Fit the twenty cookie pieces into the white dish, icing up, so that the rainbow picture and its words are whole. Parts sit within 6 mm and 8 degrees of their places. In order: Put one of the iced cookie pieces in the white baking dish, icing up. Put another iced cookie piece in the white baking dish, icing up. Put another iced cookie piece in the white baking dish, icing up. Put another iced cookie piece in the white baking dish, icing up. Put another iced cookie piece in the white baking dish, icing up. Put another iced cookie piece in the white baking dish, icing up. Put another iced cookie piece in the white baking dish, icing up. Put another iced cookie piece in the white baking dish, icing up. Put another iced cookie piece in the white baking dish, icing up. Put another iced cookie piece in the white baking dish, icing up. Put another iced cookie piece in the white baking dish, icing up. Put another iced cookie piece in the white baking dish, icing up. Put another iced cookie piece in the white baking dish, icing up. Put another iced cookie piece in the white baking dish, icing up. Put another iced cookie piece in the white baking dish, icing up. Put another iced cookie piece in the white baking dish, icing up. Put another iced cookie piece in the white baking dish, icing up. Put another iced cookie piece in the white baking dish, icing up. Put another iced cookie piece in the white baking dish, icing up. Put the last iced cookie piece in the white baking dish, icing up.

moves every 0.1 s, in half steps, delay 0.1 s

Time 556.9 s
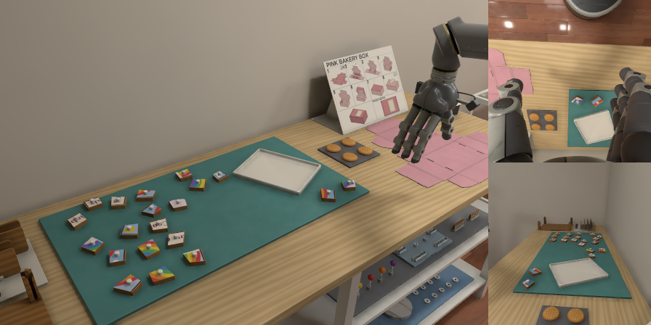C531 R626639514500600500419500442152t500408676i530590678m500590678r470590678e652561419

hold
B500500503
B500500511
B500500523
R498500499 B500500534
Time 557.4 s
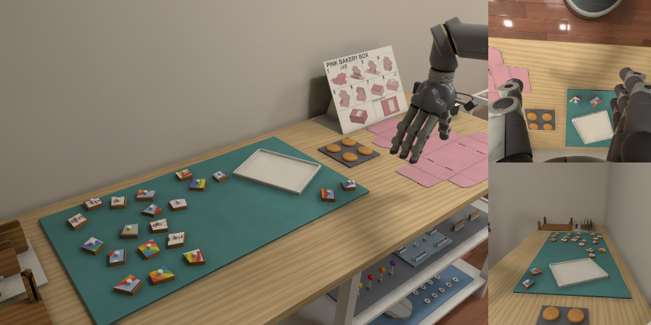C531 R622639513500600500421500439152t500408676i530590678m500590678r470590678e650561419

B500500544
R498500499 B500500553
B500500561
B500500567
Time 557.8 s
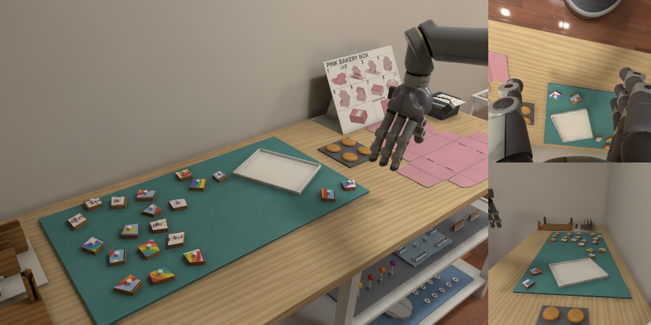C531 R601639503500600500431500427152t500408676i530590678m500590678r470590678e644561415

R498498499 B500500571
B500500575
R498500499 B500500577
B501500577
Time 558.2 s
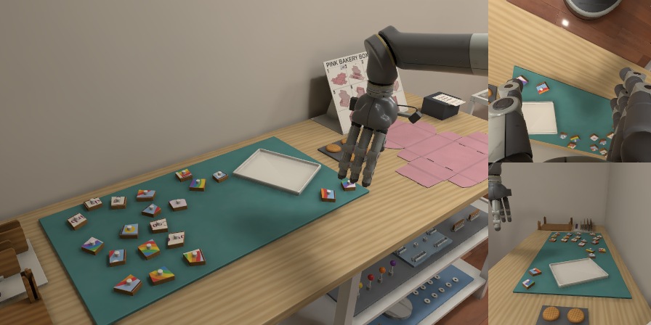C531 R573639484500600500450500413152t500408676i530590678m500590678r470590678e636561409

B501500574
B500500571
B500500567
B500500560
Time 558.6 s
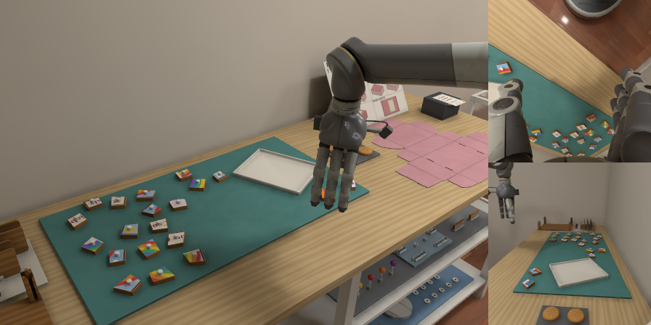C531 R552639461500600500470500405152t500408676i530590678m500590678r470590678e630561401

B500500552
R500500503 B500500543
B500500533
R502500501 B500500522
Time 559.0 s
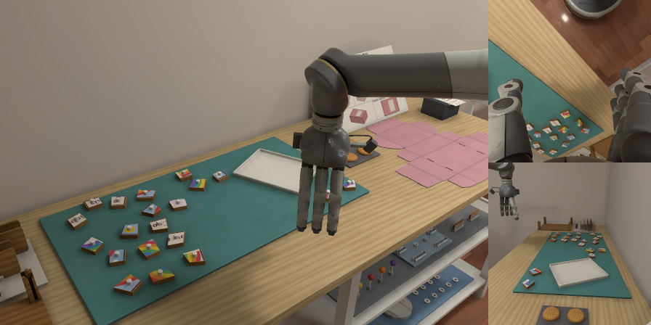C531 R542639444500600500484500401152t500408676i530590678m500590678r470590678e627561396

R503500503 B500500511
B503500504
B512500505
B524500510
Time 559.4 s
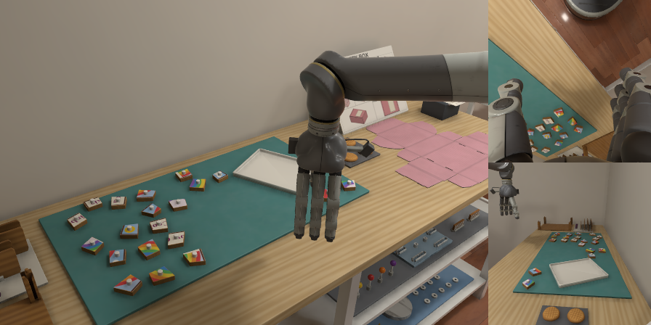C531 R539639442500600500486500401152t500408676i530590678m500590678r470590678e625561395

B535500516
B544501521
B552501525
B558501526
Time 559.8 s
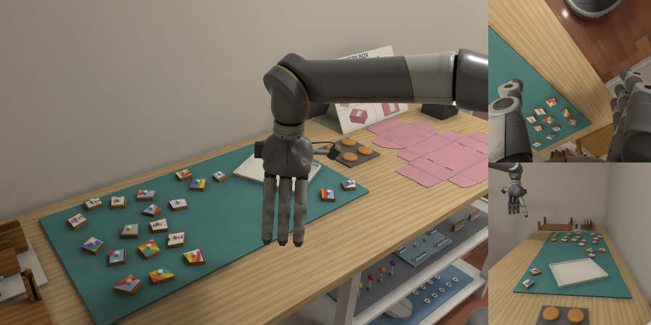C531 R516639436500600500492500400152t500408676i530590678m500590678r470590678e605561394

B563502528
R498500499 B565502530
B563502527
B560501526
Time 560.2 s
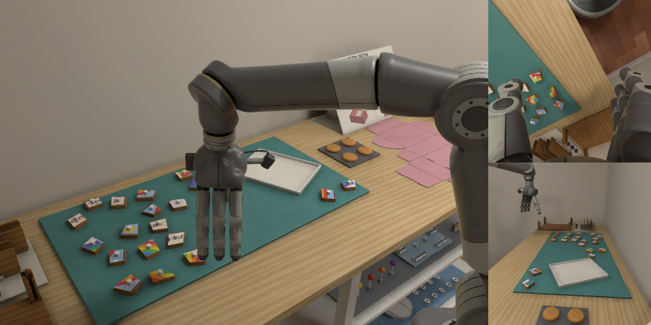C531 R483639425500600500501500400152t500408676i530590678m500590678r470590678e576561392

B556501524
B549501523
B540501519
R504498501 B530501514
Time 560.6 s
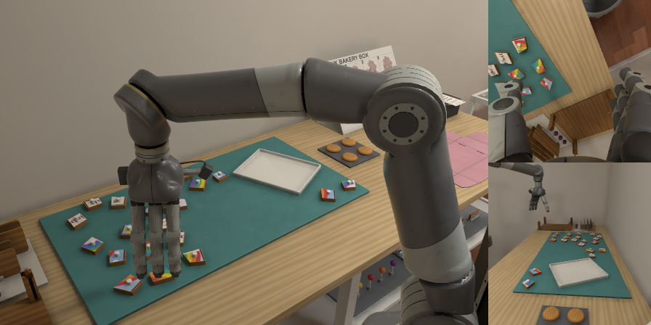C531 R458639414500600500508500400152t500408676i530590678m500590678r470590678e553561388

B519500508
hold
B501500495
B499500487
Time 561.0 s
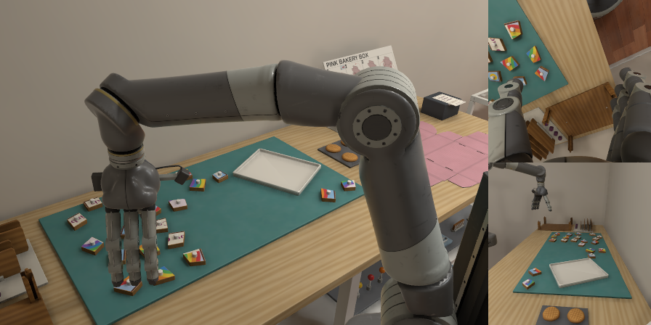C531 R453639413500600500509500400152t500408676i530590678m500590678r470590678e548561387

B500500477
R500500503 B500500468
B501500459
R500500503 B501500451
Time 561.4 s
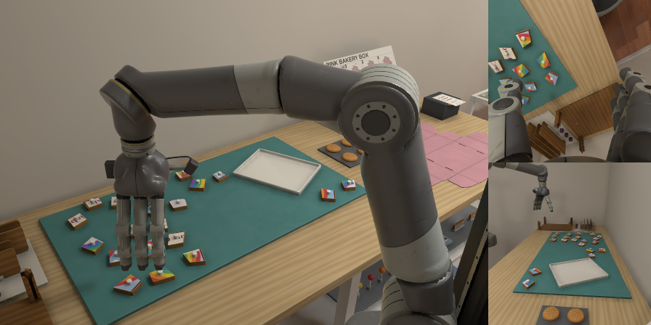C531 R457639426500600500500500400152t500408676i530590678m500590678r470590678e549561391

B501500444
B501500438
B501500433
R502500501 B501500428
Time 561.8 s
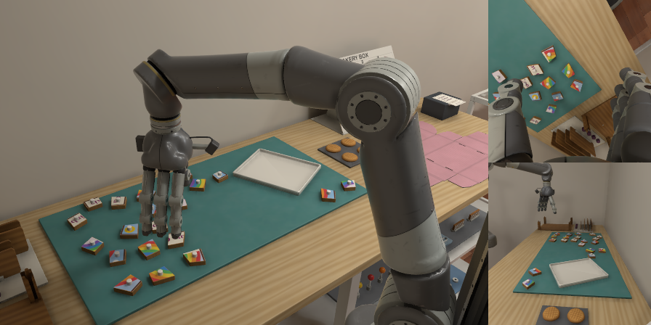C531 R467639451500600500481500402152t500408676i530590678m500590678r470590678e551561399

B501500424
B501500422
B501500421
B502500421
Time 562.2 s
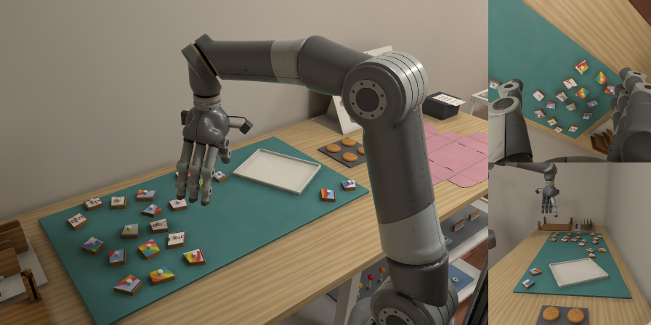C531 R488639478500600500458500409152t500408676i530590678m500590678r470590678e556561408

B502500422
B501500424
B501500427
B501500431
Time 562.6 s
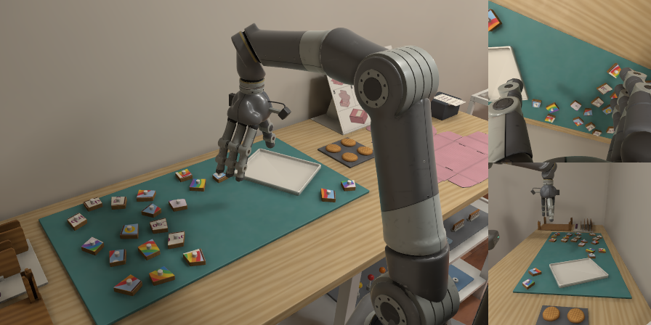C531 R513639500500600500438500422152t500408676i530590678m500590678r470590678e563561416

B501500436
B501500443
B501500450
R498500499 B501500458
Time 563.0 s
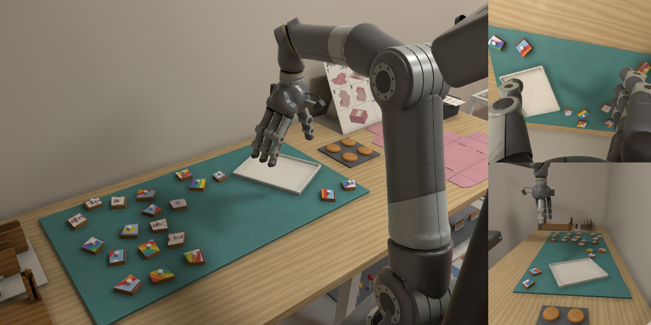C531 R536639513500600500425500434152t500408676i530590678m500590678r470590678e570561421

B500500466
B500500475
R498498499 B500500484
hold
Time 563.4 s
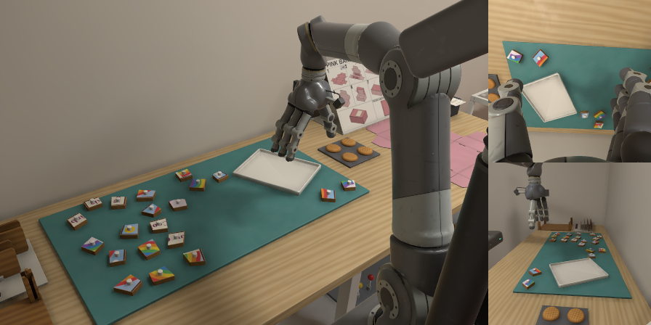C531 R546639517500600500420500441152t500408676i530590678m500590678r470590678e573561422

R497500500
R498500499
hold
hold
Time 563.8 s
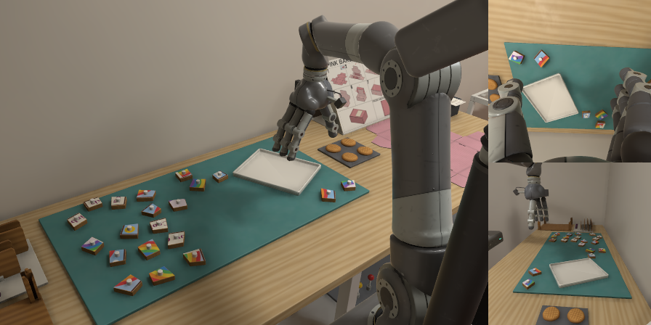C531 R546639517500600500420500441152t500408676i530590678m500590678r470590678e573561422

hold
R500492500e500492500
R500478500e500478500
R500464500e500464500
R500454500e500458500
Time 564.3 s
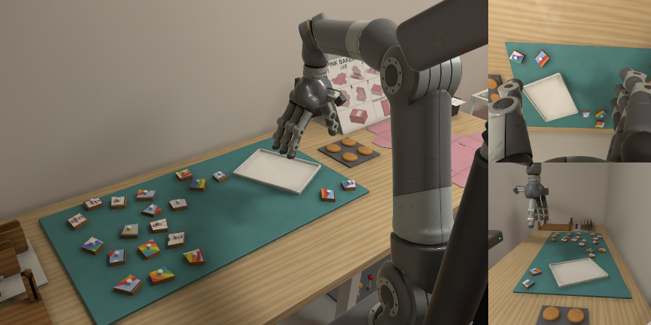C531 R546636517500600500420500441152t500408676i530590678m500590678r470590678e573556422

R500448500e500458500
R500452500e500460500
R500458500e500460500
R500462500e500460500
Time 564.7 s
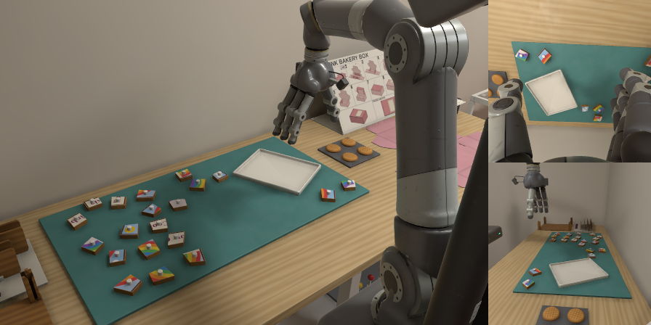C531 R546625517500600500420500441152t500408676i530590678m500590678r470590678e573547422

R500460500e500460500
R500460500e500460500
R500466500e500460500
R500478500e499464502
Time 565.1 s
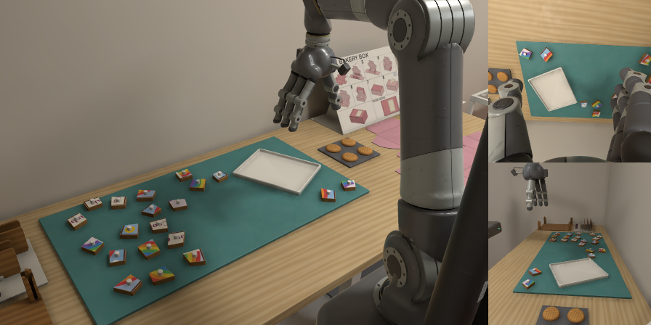C531 R546616517500600500420500441152t500408676i530590678m500590678r470590678e573538422

hold
hold
hold
hold
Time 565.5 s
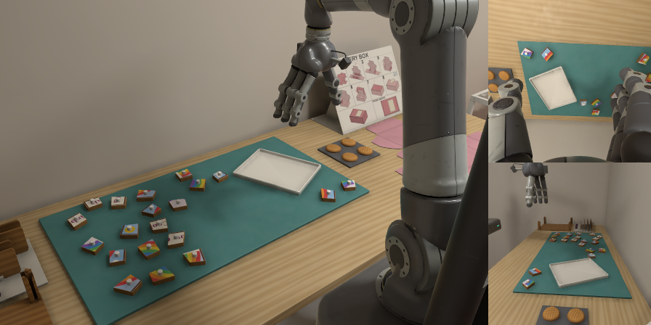C531 R546614517500600500420500441152t500408676i530590678m500590678r470590678e573536422

hold
Ri500501500r500501500
Ri500508497r500508497
Ri500517491r500517491
Ri500528483r500528483
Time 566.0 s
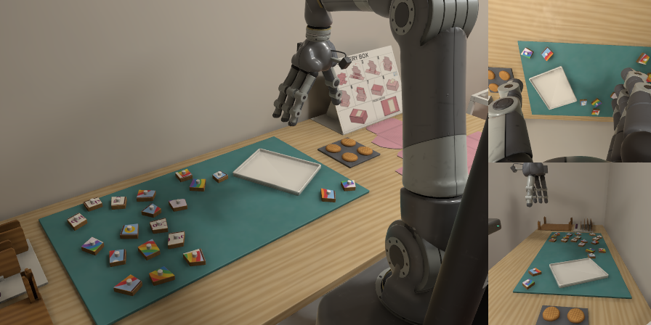C531 R546614517500600500420500441152t500408676i530598675m500590678r470598675e573536422

hold
Ri500517487r500517487
Ri500509493r500509493
hold
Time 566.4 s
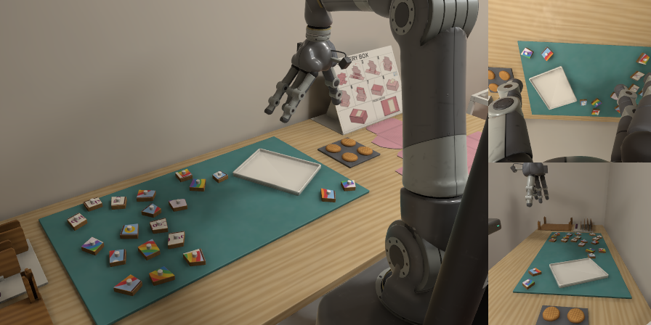C531 R546614517500600500420500441152t500407676i530622659m500590678r470622659e573536422

hold
R494504500500504500500t500506500m500494500
R484508500498508499500t500512500m500488500
R469516502497514500500t500511500m500489500
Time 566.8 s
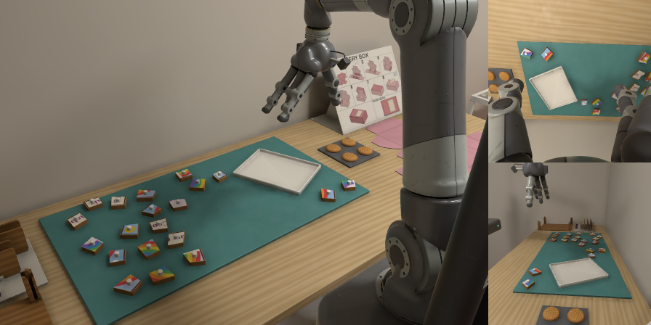C531 R545615516501600500418500443147t500413677i530625657m500584679r470625657e572536423

R458524503497520500500t500510499m500490499
R451530505496524499500t500508499m500490499
R446530504496524502500t500507500m500489500
R444532504496526502500t500506500m500488500
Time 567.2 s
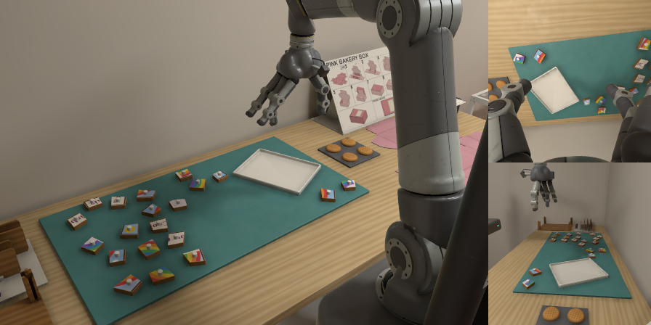C531 R534621517500600496409499458122t500424676i530625657m500570678r470625657e568538428

R445532503496526502500t500507500m500488500
R444532504496526502500t500507500m500488500
R444530504496526502500t500508500m500488500
R445530503496526502500t500508499m500488500
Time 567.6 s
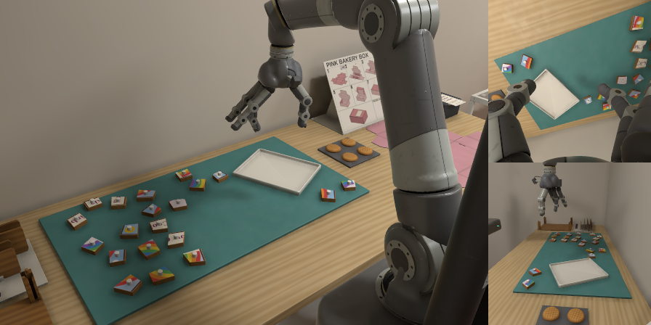C531 R521628518499600493402497478101t500432676i530625657m500556678r470625657e563542434

R445530503496526502500t500509500m500488496
R445530503497526503500t500509500m500488490
R445530505497526503500t500510500m500487484
R446528504497526503500t500510500m500488486
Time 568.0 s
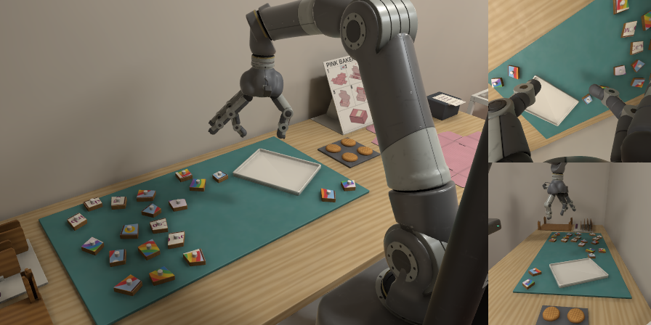C531 R509635518496599490400496499074t500441676i530625657m500539668r470625657e557546439

R446530504497526503500t500510500m500489492
R445530503496526505500t500511494m500490497
R445528503496526505500t500512489m500494499
R445528503497526503500t500512485m500496500
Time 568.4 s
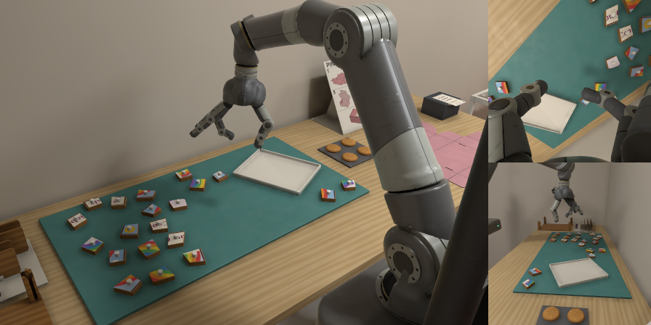C531 R496642519492599488402494520048t500455672i530625657m500527660r470625657e551551444

R445528503499526504500t500513486m500498500
R446526504498526506500t500510491m500499500
R446526504498526506500t500507496
R446526504499526504500t500505500
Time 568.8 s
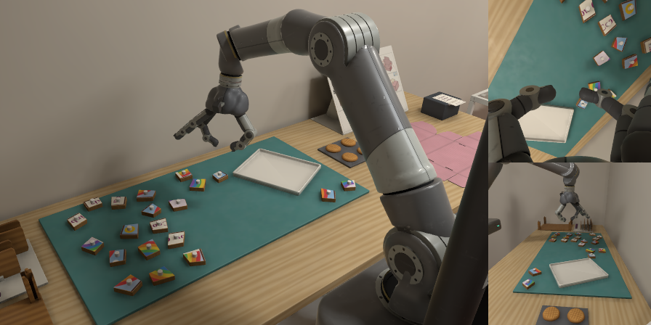C531 R484648520487598488408492539033t500468657i530625657m500525660r470625657e545556447

R445526503499526504500t500497503m500499500
R445526503499526504500t500503501m500500499
R445526503498526506500m500500499
R445526503498526506500m500501500
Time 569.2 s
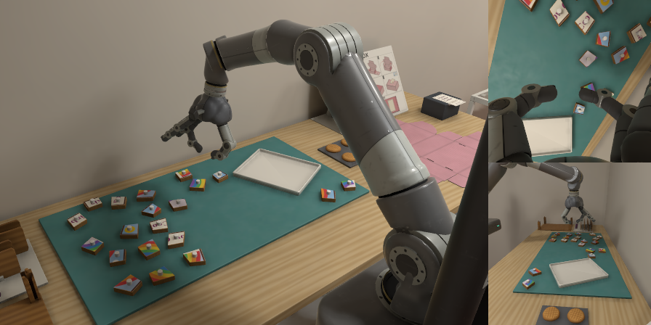C531 R471654520482598490419491557031t500470659i530625657m500525660r470625657e539561449

R445524503499526504500m500500501
R445524503500526506500
R446524504500526506500
R445522503500528506500
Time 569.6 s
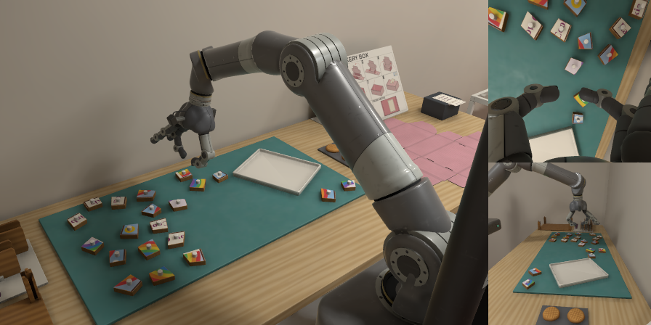C531 R459659521477597493432489573030t500472658i530625657m500525660r470625657e533566450

R446524501500526506500
R445522503500526506500
R445522503500526506500
R445520503500526506500
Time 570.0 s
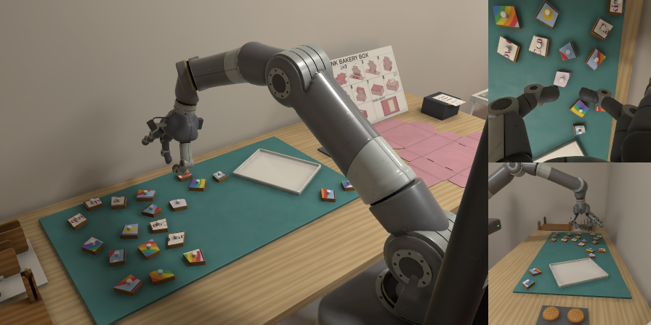C531 R446664521473596498449488585029t500472658i530625657m500525661r470625657e526571449

R446520501500526506500
R445520503503526505500
R445520503503526505500
R445518500500526506500
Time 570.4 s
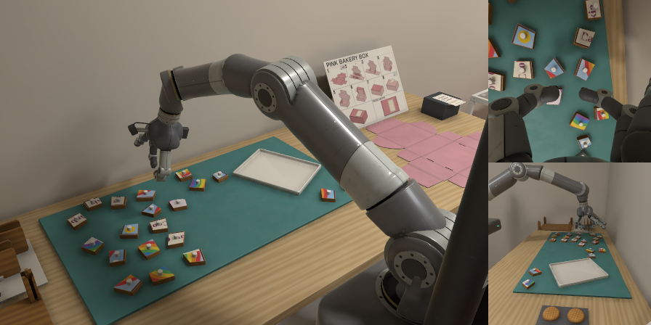C531 R434669521470595504468486594029t500472658i530625657m500525661r470625657e519578448

R445516503500526506500
R445516503503526505500
R445516503503526505500
R443512501503526505500
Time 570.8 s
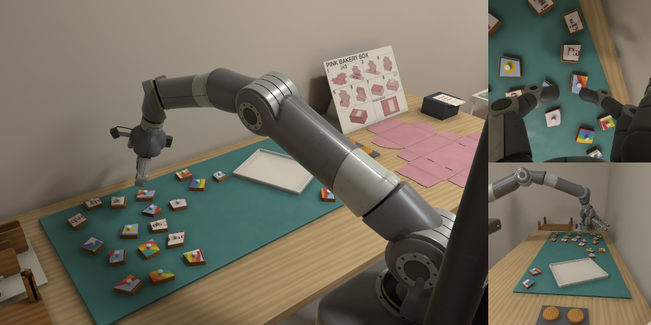C531 R422673522468594511489485598029t500472658i530625657m500525661r470625657e512586446

R445512503503526505500
R448516502505524504500
R453524502503520503500
R467550501503514503500
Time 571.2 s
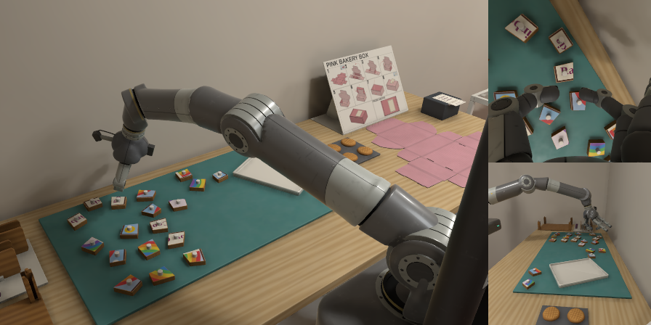C531 R410676522468593519507483598029t500472658i530625657m500525661r470625657e505597444

R480568501502510504500
R492548501
hold
R501498498500500500500
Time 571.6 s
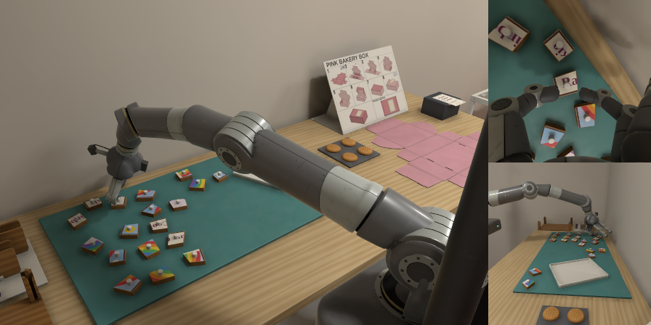C531 R407686522468592521512482598029t500472658i530625657m500525661r470625657e503603444

R500498500
hold
hold
hold
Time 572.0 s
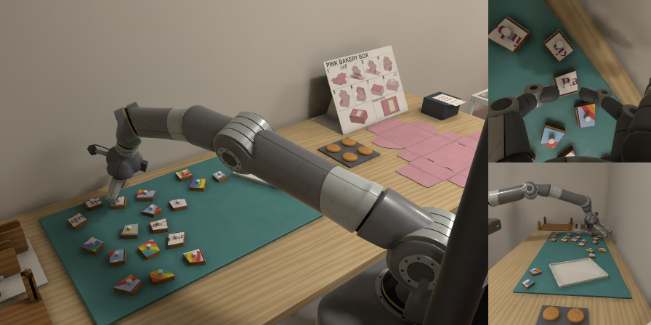C531 R407686522468592521512482598029t500472658i530625657m500525661r470625657e502604444

hold
R502500501
hold
hold
hold
